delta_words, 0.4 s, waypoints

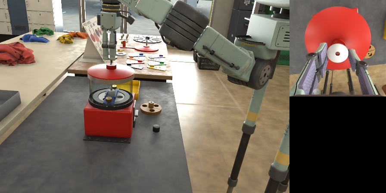R -111 235 880, 0 100 0, 18 0 98, 42. Base. Camera 554, 2 42 91, 100 -6 0

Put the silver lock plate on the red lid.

R down 9 away 1 cw 1 close 9 B500500500
